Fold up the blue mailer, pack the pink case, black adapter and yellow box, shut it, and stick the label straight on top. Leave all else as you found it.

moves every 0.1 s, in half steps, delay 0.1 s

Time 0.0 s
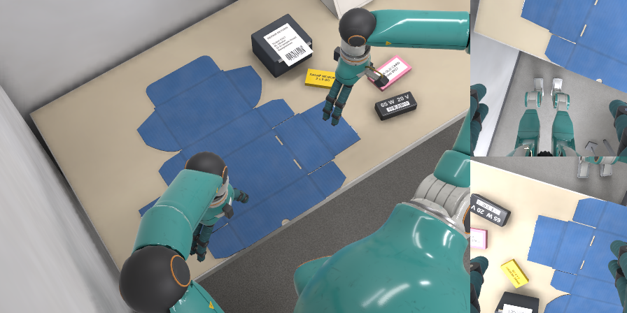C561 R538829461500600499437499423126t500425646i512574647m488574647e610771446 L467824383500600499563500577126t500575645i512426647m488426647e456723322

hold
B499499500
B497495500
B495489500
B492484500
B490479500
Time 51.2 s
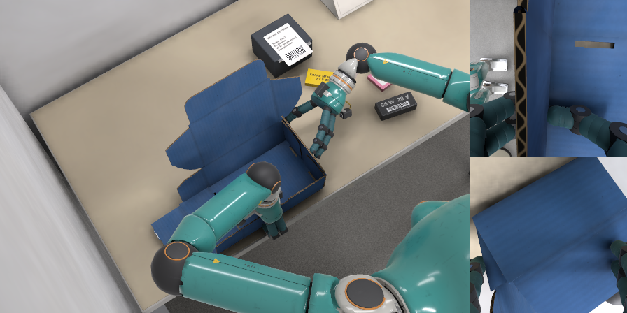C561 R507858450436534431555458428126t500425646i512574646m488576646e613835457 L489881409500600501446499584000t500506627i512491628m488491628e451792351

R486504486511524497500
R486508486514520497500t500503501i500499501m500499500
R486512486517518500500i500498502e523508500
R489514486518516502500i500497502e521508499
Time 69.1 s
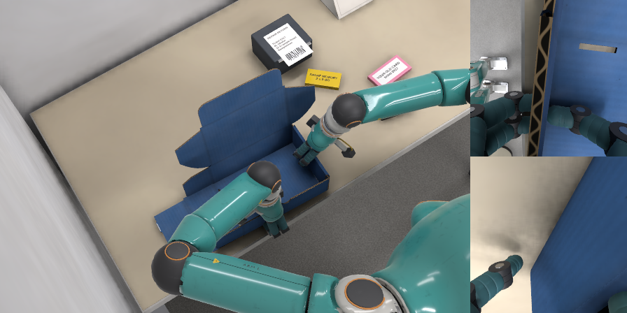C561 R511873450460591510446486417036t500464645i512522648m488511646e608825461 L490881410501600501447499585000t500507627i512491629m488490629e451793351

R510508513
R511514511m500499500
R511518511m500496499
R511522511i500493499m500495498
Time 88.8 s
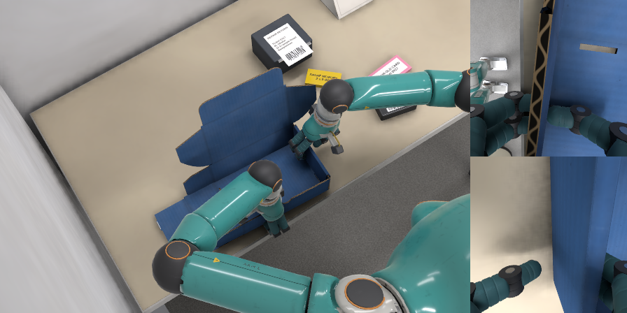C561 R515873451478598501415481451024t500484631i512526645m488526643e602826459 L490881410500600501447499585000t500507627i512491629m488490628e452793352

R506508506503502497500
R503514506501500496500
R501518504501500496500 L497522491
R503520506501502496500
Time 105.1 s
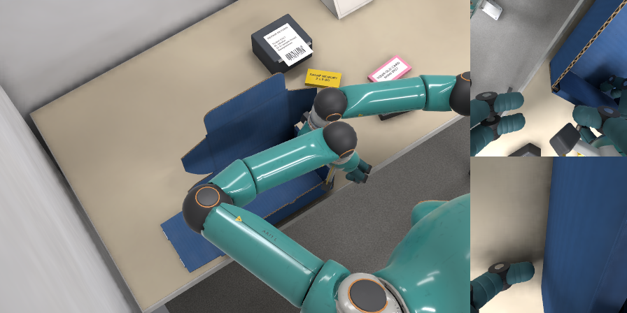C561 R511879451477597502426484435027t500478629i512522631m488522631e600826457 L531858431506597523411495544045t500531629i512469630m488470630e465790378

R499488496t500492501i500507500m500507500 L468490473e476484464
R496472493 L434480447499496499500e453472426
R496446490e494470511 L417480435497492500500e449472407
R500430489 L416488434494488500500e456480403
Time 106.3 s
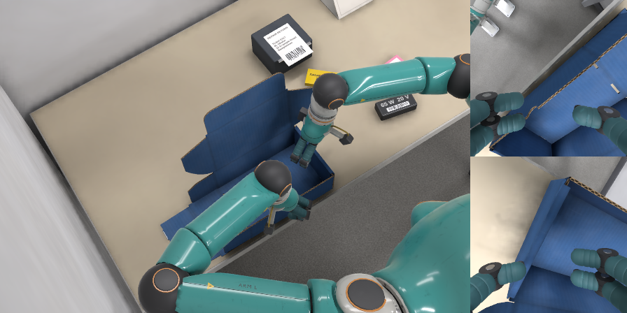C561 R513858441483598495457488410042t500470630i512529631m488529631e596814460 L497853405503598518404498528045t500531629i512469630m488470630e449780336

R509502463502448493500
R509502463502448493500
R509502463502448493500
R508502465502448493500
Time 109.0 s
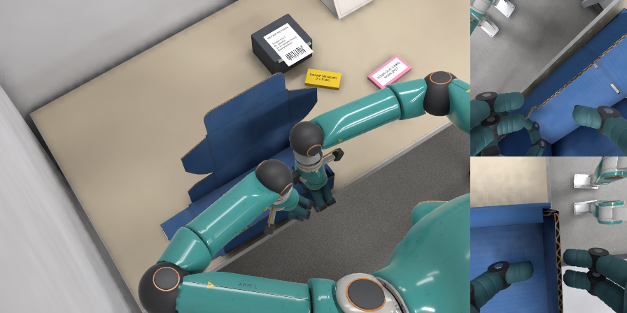C561 R515874420506599491553489416026t500477630i512521631m488521631e582816451 L497853405503598518404498528045t500531629i512469630m488470630e449780337

R499530501t500504499i500495500m500495500
R500516500i500495500m500495500
R500506500t500503500i500495500m500495500
R500502500t500504500i500495500m500495500
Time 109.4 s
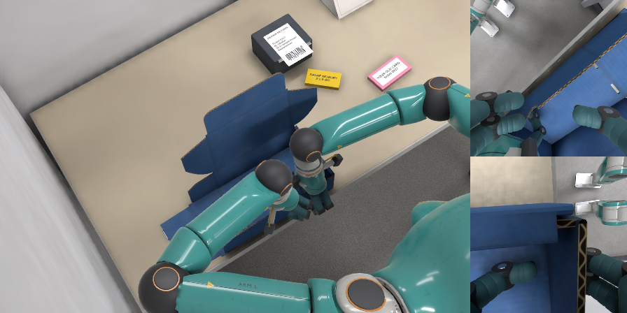C561 R515880420506599491553489416017t500481629i512515631m488515631e582819450 L497853405503598518404498528045t500531629i512469630m488470630e450780337

Rt500504500i500495500m500495500
R500502500t500504500i500495500m500495500
R500502500t500504500i500495500m500495500
Rt500504500i500500499m500500499
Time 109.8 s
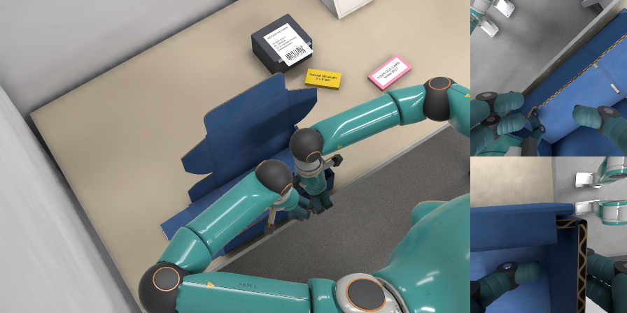C561 R515880420506599491553489416007t500485629i512509631m488510631e582819450 L497853405503598518404498528045t500531629i512469630m488470630e450780337

R500500500t500504500i500501500
R500494500t500504500
R504486504t500504500m500501500
R529488524500504500500t500505500
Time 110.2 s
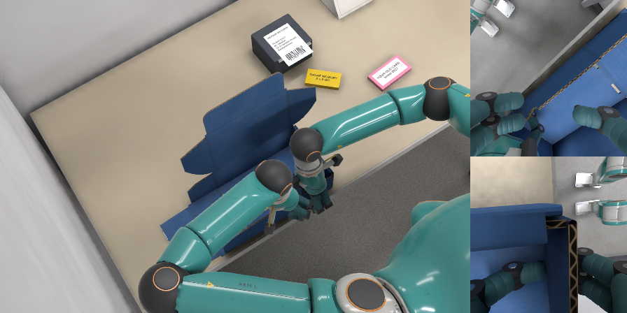C561 R515880420506599491553489416003t500490629i512509631m488510630e582819450 L497853405503598518404498528045t500531629i512469630m488470630e450780337

R559496546500508500500t500500499i500499500
R573500557500508500500t500505496i500494497m500494497 L500502508
R574500559499508499500t500510492i500490494m500489494 L498504516497498500500
R573500560499510499500t500515489i500488492m500485491 L497508523
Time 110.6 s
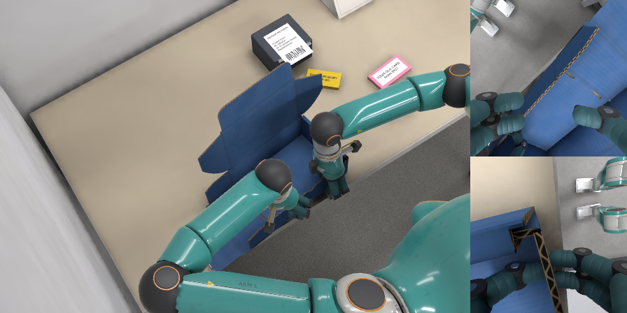C561 R527878430505599491549490413000t500492629i512507630m488511631e593819458 L496853406503598518404498528045t500531629i512469630m488470630e450780337

R573500560500510500500i500489493 L495510530497498500500
R571500559500508500500t500515489i500488493 L497510534496498499500
R569500556499508499500m500488493 L495510535496498499500
R550500540499506499500 L494510534497498500500
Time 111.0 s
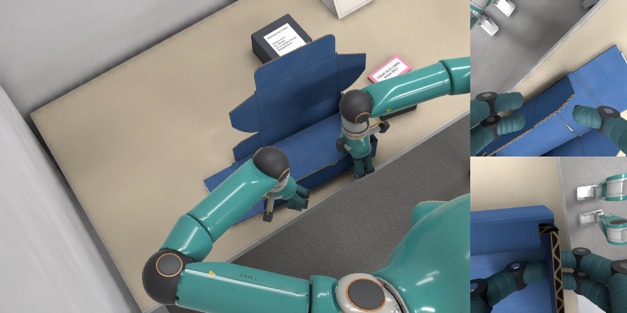C561 R542878443504599491543490410000t500492629i512507629m488508630e611818465 L496855413503599515404499526045t500531629i512469630m488470630e450782344

R529502522499504499500 L495512532497498500500
R511510509 L495512532496498501500
R503518503 L494510531
R500522500 L497504520500498500500e507498518
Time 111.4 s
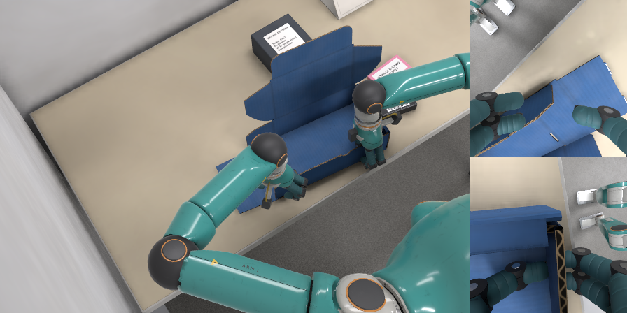C561 R548879447504599490541489409000t500492629i512507630m488508630e620818467 L495857419503599512403500525045t500531629i512469630m488470630e452785351

R500526500 L498502507500498500500
R500526500
R501526499 L499502501
hold
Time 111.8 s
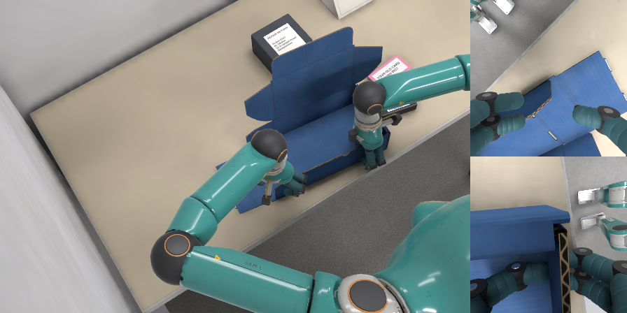C561 R548880447504599491541490409000t500493627i512508629m488509629e620818466 L495858421502599512403500524045t500531629i512469630m488470630e452785353

hold
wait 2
L499498504
L497496506
hold
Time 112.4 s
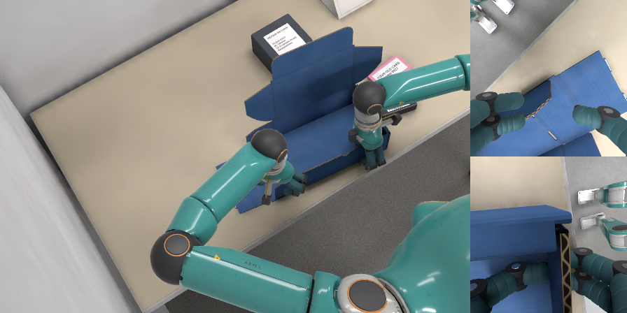C561 R548880447504599490541490409000t500493627i512508628m488509628e620818467 L495858421502599512403500524045t500531629i512469630m488470630e452785353

hold
hold
R501522499503502500500 L487510501t500504505i500493509m500492509
R501520499504502501500 L477520503t500510512i500489515m500488515
R501518499504502501500 L473524501500498500500t500520514i500483513m500482513
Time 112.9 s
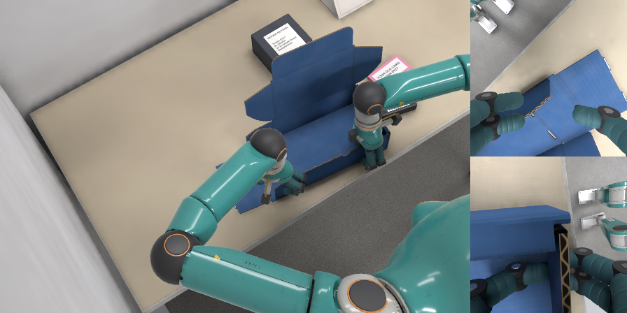C561 R548880447504599491541490409000t500493627i512508628m488509628e620818467 L494858422502599512403500524045t500532630i512469631m488470631e452785353

R501518499503502500500 L475522503t500527511i500476508m500476508
L475522503t500527505i500472503m500472503
L475524503500498500500t500523501i500478501m500478501
L473522507i500487499m500487499
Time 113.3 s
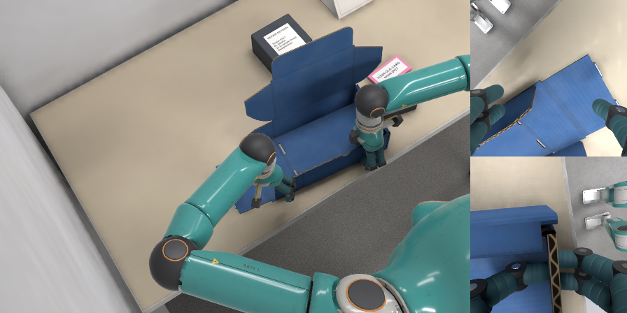C561 R548880447502600494541494409000t500493627i512508629m488509629e620818467 L488863422502599512403500523105t500561646i512439647m488439647e452787351

L472518517
L473512538
L474506559497502500500m500499500
L482502573494504497500
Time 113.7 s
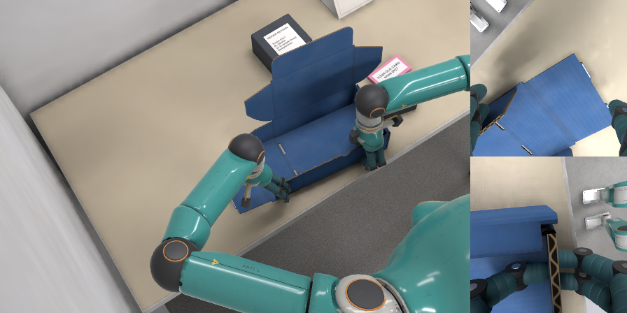C561 R548880447502600494541494409000t500493627i512508629m488509629e620818467 L482867426503599512403500523126t500575646i512426646m488427646e452790352

R501518499 L498502578493506496500
L519502574492506497500m500502501
L537502567493506498500
L555504550494506497500
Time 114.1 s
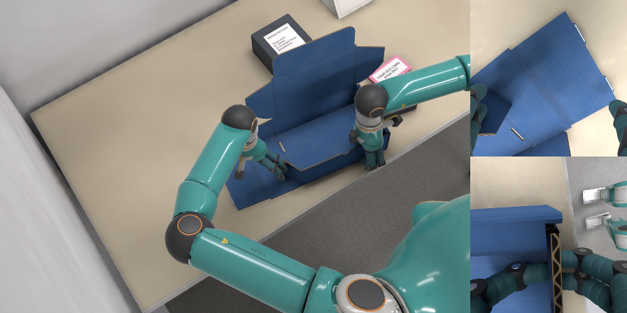C561 R548880448502600494540494409000t500493627i512508629m488509628e620818467 L482868441505600506404504527126t500575646i512426646m488425646e458793367

L565504532496506499500e532500547
L569504508497504500500
L565502492500504500500
L543502489
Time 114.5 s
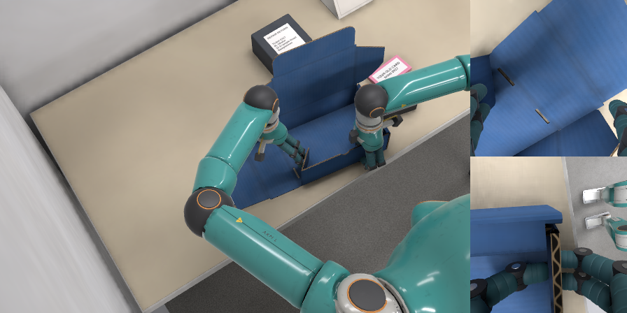C561 R548880448502600494540494409000t500493627i512508629m488509628e620818467 L493868448507600502405506531126t500575646i512427647m488427647e465794378

L510500496i500497499
L467498501500498500500i500495499
L433494503500496500500
L417486498503494500500i500496499
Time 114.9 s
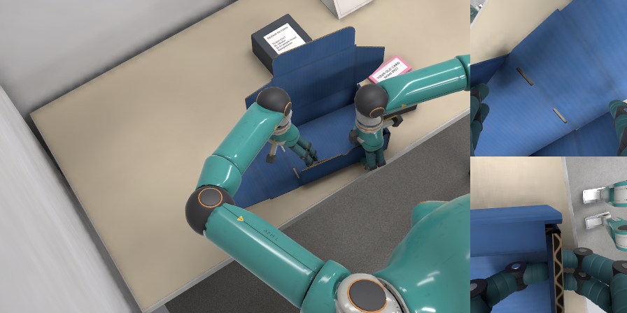C561 R548880448502600494540494409000t500493627i512508629m488509629e620818467 L498868447506600503405505532126t500575646i512427647m488427647e465794378

L418478491504494501500i500500499
L427464479504494501500i500502500
L440456472504496499500
L456462478510500490500
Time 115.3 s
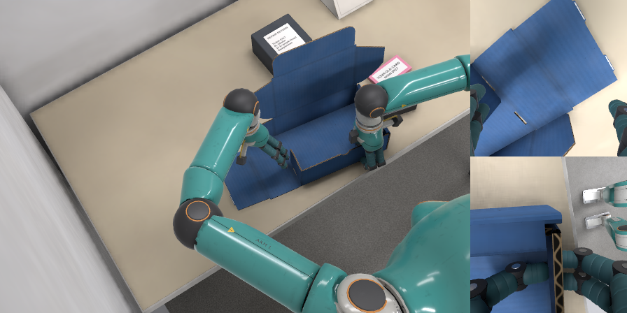C561 R548880448502600494540494409000t500493627i512508629m488509628e620818467 L481863445506600505404504527126t500575646i512426646m488427647e459791370

L475476491514504480500
L493490507517506466500
L505500520520510458500
L511506526523512455500
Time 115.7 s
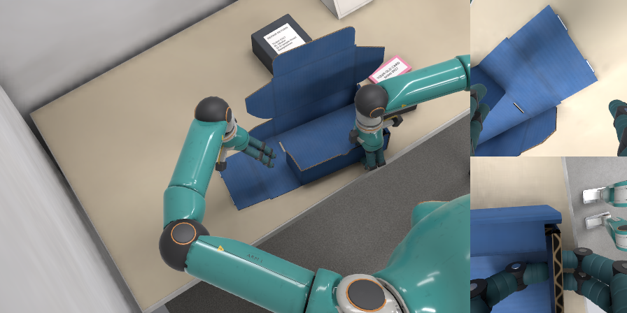C561 R548880448502600494540494409000t500493627i512508629m488509629e620818467 L475856443520597515406515530126t500575646i512426646m488427647e455791360

L512506527525512454500
L511506526525510454500
L511506526525510456500
L510506521520508463500
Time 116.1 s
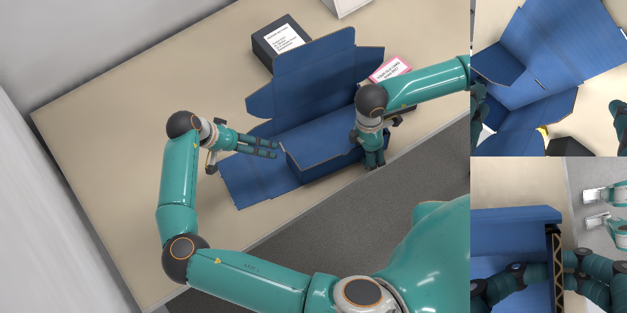C561 R548880448502600494540494409000t500493627i512508629m488509629e620818467 L479857448553580527418539542126t500575646i512426646m488427647e454802358

L507506516514506475500
L504502510509504486500
L501502504
hold
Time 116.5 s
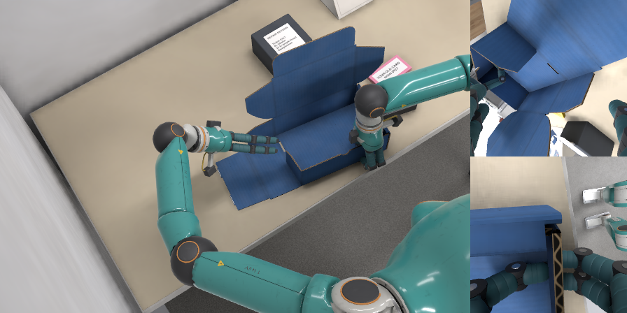C561 R548880448502600494540494409000t500493627i512508629m488509629e620818467 L481857452570564532430550551126t500575646i512426646m488427647e457810360

hold
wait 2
L500504500
hold
L500504500
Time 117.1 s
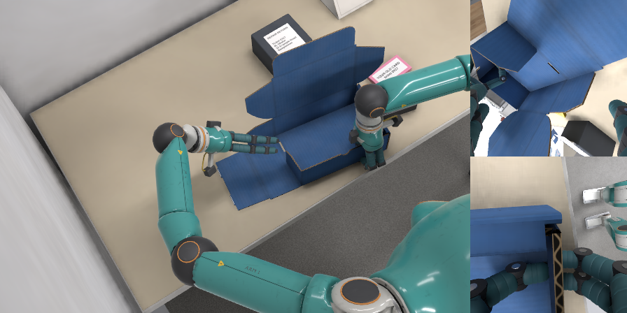C561 R548880448502600494540494409000t500493627i512508629m488509629e620818467 L481857452570564532430550552126t500575646i512426646m488427647e457810360

hold
hold
L520512517499504501500
L538522530499506501500
L548518532500506500500
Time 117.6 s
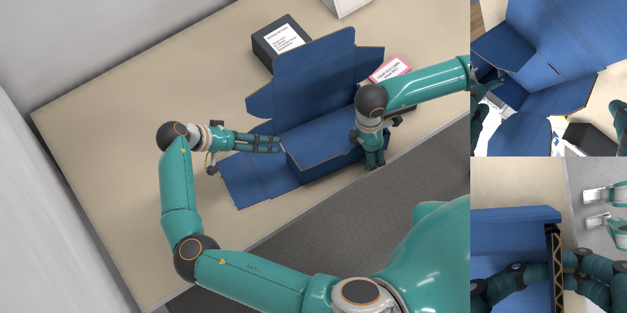C561 R548880448502600494540494409000t500493627i512508629m488509628e620818467 L484859454570564531431550553126t500575646i512426646m488427647e458811362

L545508526
L537502517
L527500507
L522498476
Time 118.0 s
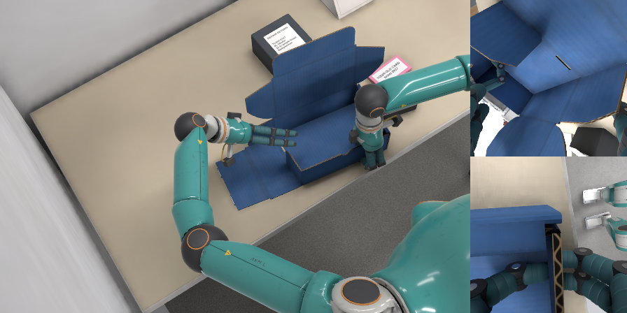C561 R548880448502600494540494409000t500493627i512508629m488509629e620818467 L492861458571564530432550554126t500575646i512426646m488427647e461812367

L523498447
L536498440
L553498451500500500500
L565500475497500503500
